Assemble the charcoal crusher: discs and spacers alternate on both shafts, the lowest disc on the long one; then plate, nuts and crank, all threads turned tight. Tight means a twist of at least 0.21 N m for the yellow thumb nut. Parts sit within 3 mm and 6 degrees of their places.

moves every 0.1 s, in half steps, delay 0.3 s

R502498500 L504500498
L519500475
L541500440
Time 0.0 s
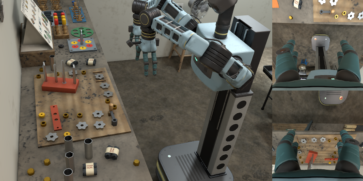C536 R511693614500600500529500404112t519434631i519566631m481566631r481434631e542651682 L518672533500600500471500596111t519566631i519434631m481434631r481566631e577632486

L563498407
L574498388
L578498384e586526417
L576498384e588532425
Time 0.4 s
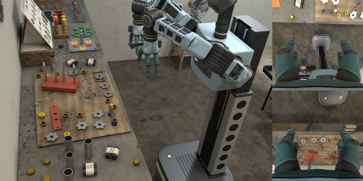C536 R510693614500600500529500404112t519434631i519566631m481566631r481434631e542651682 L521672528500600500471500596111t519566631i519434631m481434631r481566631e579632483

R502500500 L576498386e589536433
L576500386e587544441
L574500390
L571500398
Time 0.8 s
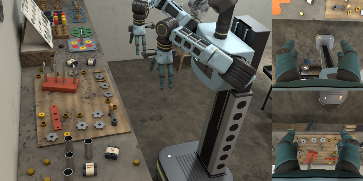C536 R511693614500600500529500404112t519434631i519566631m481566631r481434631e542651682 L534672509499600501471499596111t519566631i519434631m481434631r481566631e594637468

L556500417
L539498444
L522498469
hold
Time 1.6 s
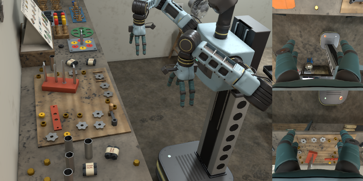C536 R511693614500600500529500404112t519434631i519566631m481566631r481434631e542651682 L550672485500600500471500596111t519566631i519434631m481434631r481566631e614649457

hold
L504498502
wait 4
B502496504
B508487514
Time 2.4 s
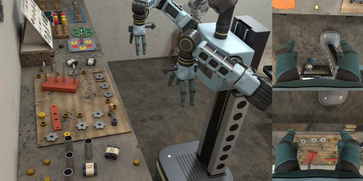C536 R511693614500600500529500404112t519434631i519566631m481566631r481434631e542651682 L550672485500600500471500596111t519566631i519434631m481434631r481566631e614649457

B516474528
B523463542
B529454552
B533448558
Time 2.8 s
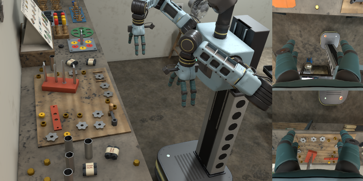C536 R508693613500600500531500405112t519434631i519566631m481566631r481434631e539651683 L551672485500600500469500595111t519566631i519434631m481434631r481566631e614649458

B535446560
B533448558
B529454552
B524462542
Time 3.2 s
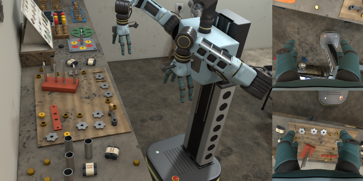C536 R486693611500600500545500411112t519434631i519566631m481566631r481434631e510651684 L548672491500600500455500589111t519566631i519434631m481434631r481566631e615649472

B517474530
B508487516
hold
hold
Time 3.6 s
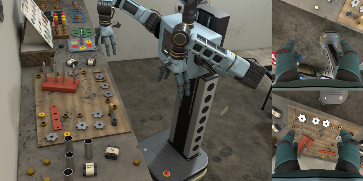C536 R467694606501600500557500418112t519434631i519566631m481566631r481434631e479651681 L544672496500600500443500582111t519566631i519434631m481434631r481566631e614649487

hold
hold
hold
hold
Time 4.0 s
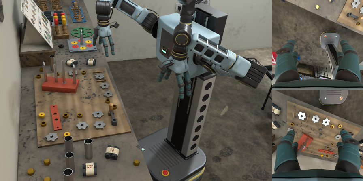C536 R466693605500600500558500419112t519434631i519566631m481566631r481434631e473651680 L546672496500600500442500581111t519566631i519434631m481434631r481566631e615649490

hold
hold
R481518517500470500500t500508500i500492500m500492500r500508500
R456540534500438502500t500512500i500488500m500488500r500512500
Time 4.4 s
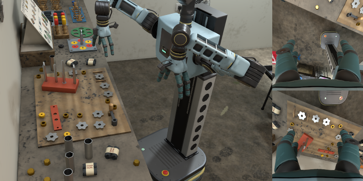C536 R465694605500600500558500419112t519434631i519566631m481566631r481434631e473651680 L545672496500600500442500581111t519566631i519434631m481434631r481566631e614649490

R436558547500414500500t500511500i500489500m500489500r500511500
R433562554500408502500t500511499i500489499m500489499r500510499
R433560554500406502500t500511500i500489500m500489500r500511500
R435560552500406502500t500511500i500489500m500489500r500511500
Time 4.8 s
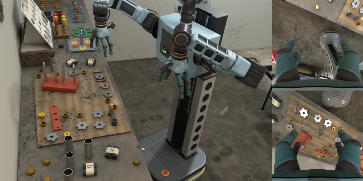C536 R461697608500600500574500432098t519443631i519558632m481558632r481443632e473654681 L545672495500600500442500581111t519566631i519434631m481434631r481566631e614649490

R433560552500404502500t500512500i500488500m500488500r500512500
R433562552500404502500t500511500i500489500m500489500r500511500
R433562552500404502500t500505500i500491500m500491500r500509500
R433560552500406502500t500504500i500495500m500495500r500505500e507512510
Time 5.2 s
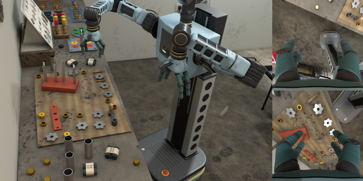C536 R449708616500600500598500481073t519456631i519545631m481545631r481454631e475661687 L545672496500600500442500581111t519566631i519434631m481434631r481566631e614649490

R433560552500406502500
R433560552500406502500t500509499i500489499m500489499r500511499
R433560552500406504500t500503499i500495499m500495499r500505499
R433560552500406504500t500499500i500501500m500501500r500500499
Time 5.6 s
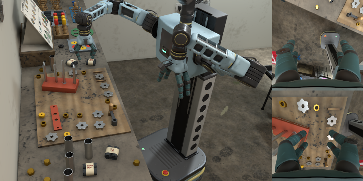C536 R438718624501600500593499536056t519464631i519536631m481536631r481464631e476666690 L545672496500600500442500581111t519566631i519434631m481434631r481566631e614649490

R435562552500408504500i500504500m500504500r500496500
R439564549500412502500
R448568541500426502500
R462570530500444502500
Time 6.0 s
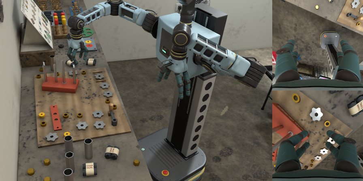C536 R426729633501600500561500579049t519467631i519532631m481532631r481468631e476668690 L545672496500600500442500581111t519566631i519434631m481434631r481566631e614649490

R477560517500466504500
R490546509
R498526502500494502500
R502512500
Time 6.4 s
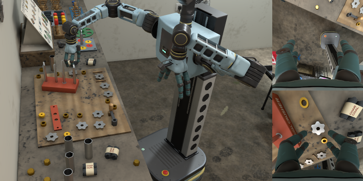C536 R417740639501600500524500597052t519466631i519534631m481534631r481466631e474669688 L545672496500600500442500581111t519566631i519434631m481434631r481566631e614649490

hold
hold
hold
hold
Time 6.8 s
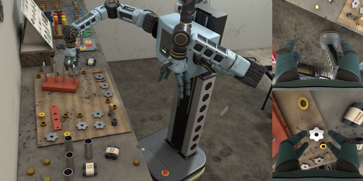C536 R416745640500600500519500598052t519466631i519534631m481534631r481466631e473671687 L545672496500600500442500581111t519566631i519434631m481434631r481566631e614649490

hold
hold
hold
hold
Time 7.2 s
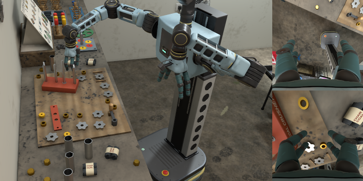C536 R416745640500600500519500598052t519466631i519534631m481534631r481466631e473671687 L545672496500600500442500581111t519566631i519434631m481434631r481566631e614649490

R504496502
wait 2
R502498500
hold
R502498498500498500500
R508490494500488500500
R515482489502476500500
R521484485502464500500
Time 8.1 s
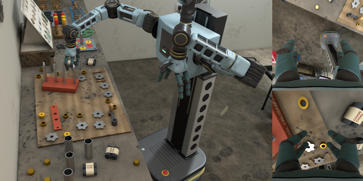C536 R416745640500600500519500598052t519466631i519534631m481534631r481466631e474671687 L545672496500600500442500581111t519566631i519434631m481434631r481566631e614649490

R523492481500456500500
R525500479500452500500e498496496
R525504477500452500500e498494496
R525504479500452500500e498494496
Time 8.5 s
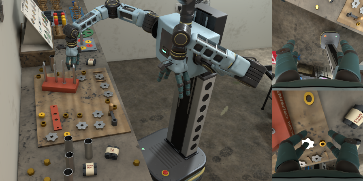C536 R418743638500600501505499600052t519466631i519534631m481534631r481466631e474670688 L545672496500600500442500581111t519566631i519434631m481434631r481566631e614649490

R527504479500452500500
R527504479500452500500
R527504479500452500500
R527504479500452500500
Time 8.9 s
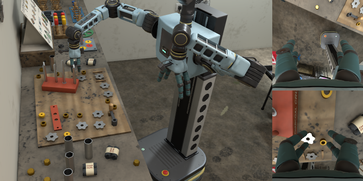C536 R422744634500600501477499597052t519466631i519534631m481534631r481466631e474670687 L545672496500600500442500581111t519566631i519434631m481434631r481566631e614649490

R525504479500454498500
R525504479500454498500
R523504479498458498500
R519502483498466500500
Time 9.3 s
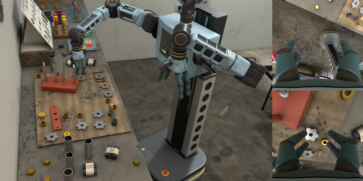C536 R427745630499600501450499587052t519466631i519534631m481534631r481466631e474670687 L545672496500600500442500581111t519566631i519434631m481434631r481566631e614649490

R515502489500476500500
R510500495500486500500
hold
hold
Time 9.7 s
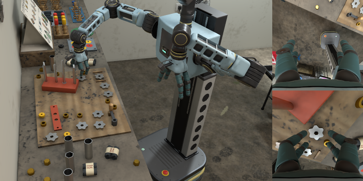C536 R430745627500600500431500573052t519466631i519534631m481534631r481466631e473670687 L545672496500600500442500581111t519566631i519434631m481434631r481566631e614649490

hold
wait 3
R500522500
R498544498
R498556500
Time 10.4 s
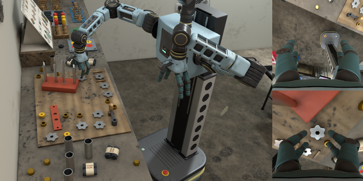C536 R431746626500600500428500570052t519466631i519534631m481534631r481466631e473670687 L545672496500600500442500581111t519566631i519434631m481434631r481566631e614649490

R500548500t500505500i500495500m500495500r500505500
R502532500498500502500
R502518500t500505500i500495500m500495500r500505500
Rt500505500i500495500m500495500r500500501
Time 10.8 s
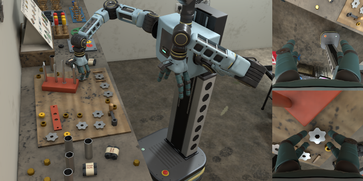C536 R430752626500600501428500570052t519466631i519534631m481534631r481466631e472671685 L545672496500600500442500581111t519566631i519434631m481434631r481566631e614649490

Rt500500499i500499500m500499500
Rt500505499i500491499m500491499r500509499
Rt500511497i500483496m500482496r500520495
Rt500516496i500477493m500476493r500526492
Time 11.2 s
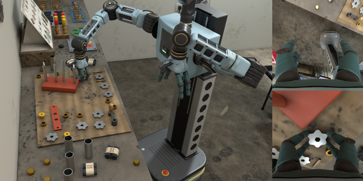C536 R430756626500600500428500570043t519471631i519530631m481531631r481468631e472672684 L545672496500600500442500581111t519566631i519434631m481434631r481566631e614649490

hold
Ri500478493m500477493
R502492502
R500454500500502500500
R498408496500506498500e509476510
R491374486500514498500
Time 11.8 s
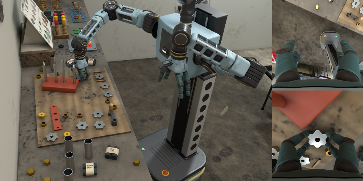C536 R430756626500600500428500570040t519472630i519528631m481529631r481471631e472672684 L545672496500600500442500581111t519566631i519434631m481434631r481566631e614649490

R485362479500522500500
R474366469500532500500
R468372464502540500500
R464384458502546500500
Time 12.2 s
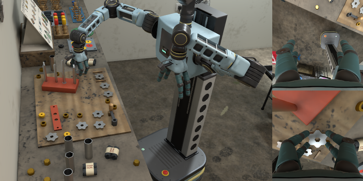C536 R429742625500600500432500573040t519472630i519528631m481529631r481471631e473669686 L545672496500600500442500581111t519566631i519434631m481434631r481566631e614649490

R464396456500548500500
R464412456500548500500e479460441
R464424456500548500500e481460437
R464442456500548500500
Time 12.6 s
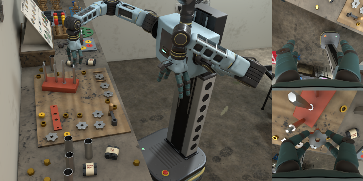C536 R424721619500600500450500587040t519472630i519528631m481529631r481471631e471664681 L545672496500600500442500581111t519566631i519434631m481434631r481566631e614649490

R462460456500548502500
R464478458500546502500
R466490462500544502500
R474496469500536502500
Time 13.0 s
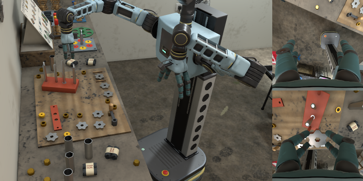C536 R417709611501600500477500597040t519472630i519528631m481529631r481471631e467657671 L545672496500600500442500581111t519566631i519434631m481434631r481566631e614649490

R483498479500526502500
R491498488
hold
hold
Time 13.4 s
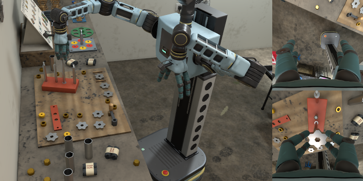C536 R411707605500600500501500600040t519472630i519528631m481529631r481471631e465655661 L545672496500600500442500581111t519566631i519434631m481434631r481566631e614649490

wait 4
R502504500
R502510500
R502520500500498500500
R502528502
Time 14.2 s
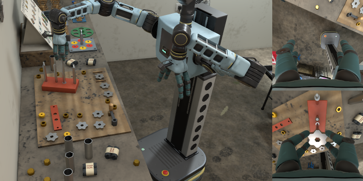C536 R410707604500600500505500600040t519472630i519528631m481529631r481471631e464655658 L545672496500600500442500581111t519566631i519434631m481434631r481566631e614649490

R502544502
R502558502
R502570502
R502574502
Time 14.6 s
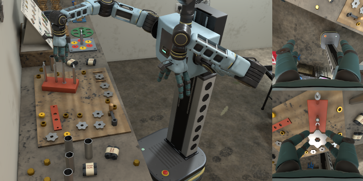C536 R410710603500600500504500600040t519472630i519528631m481529631r481471631e464657658 L545672496500600500442500581111t519566631i519434631m481434631r481566631e614649490

R502574502
R502572502
R502552500
R502532500t500510498i501483495m501482495r501518495
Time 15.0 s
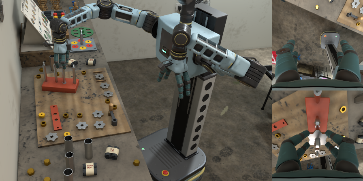C536 R410721603500600500504500600040t519472630i519528631m481529631r481471631e463661659 L545672496500600500442500581111t519566631i519434631m481434631r481566631e614649490

Rt500503500i500494499m500494499r500506499
Rt500499500i500501500m500501500r500499500
Rt500497500i500503500m500503500r500497500
R502498502t500495500i500505500m500505500r500495500
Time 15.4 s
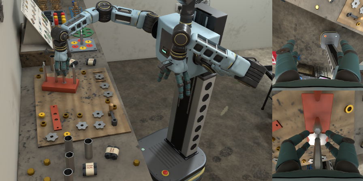C536 R410732603500600500504500600040t519472630i519528631m481529631r481470631e463664658 L545672496500600500442500581111t519566631i519434631m481434631r481566631e614649490

Rt500495500i500506500m500505500r500495500
Rm500503500r500497500
Ri500503500r500499500
Rt499499500i500501500
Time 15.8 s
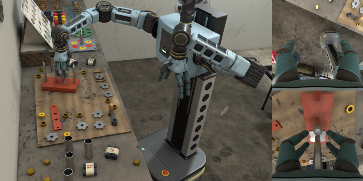C536 R410732603500600500504500600046t519469631i519531631m481532631r481467631e463665658 L545672496500600500442500581111t519566631i519434631m481434631r481566631e614649490

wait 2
R502452502t500512501i500488500m500488500r500512500e504478500
R502408502e506460498
R498372508t500512500i500488500m500488500r500512500
R495372516t500503500i500494500m500495500r500506500
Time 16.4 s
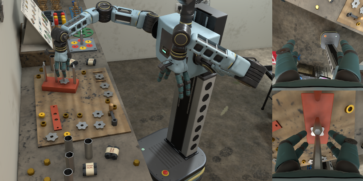C536 R410732603500600500504500600054t518465631i519535631m481535631r481465631e463665658 L545672496500600500442500581111t519566631i519434631m481434631r481566631e614649490

R482396539t500506498i500492498m500492498r500508498
R471430560500502498500t500505500i500495500m500495500r500505500
R462484576t500503500i500497500m500497500r500503500
R458532582t500505499i500492498m500492498r500509498
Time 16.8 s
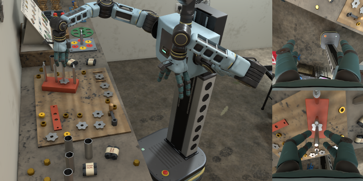C536 R410715604499600500504500600030t518478631i519523631m481523631r481477631e464658659 L545672496500600500442500581111t519566631i519434631m481434631r481566631e614649490

R462576580t500501500i500498500m500498500r500502500
R464600574t500505499i500493498m500493498r500508498
R467614566t500498501i500502501m500502501r500498501
R469618564t500499501
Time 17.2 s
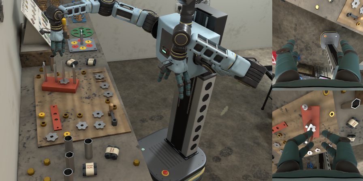C536 R404709615501600499505501600020t518482631i519518631m481518631r481482631e465657662 L545672496500600500442500581111t519566631i519434631m481434631r481566631e614649490

R473616560
R475608553
R482586539
R489562525
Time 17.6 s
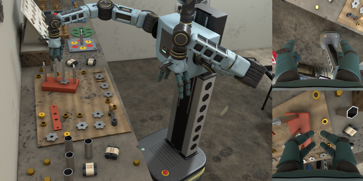C536 R397727627501600500505500600016t518483631i519515630m481515630r481485630e464665664 L545672496500600500442500581111t519566631i519434631m481434631r481566631e614649490

R497534512
R500514506500502502500
hold
R502500500
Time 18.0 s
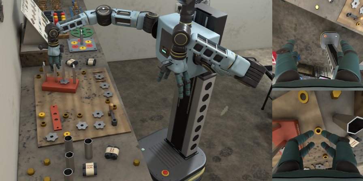C536 R393743634501600500505500600018t518483631i519517631m481517631r481483631e463672663 L545672496500600500442500581111t519566631i519434631m481434631r481566631e614649490

hold
hold
hold
R500520500
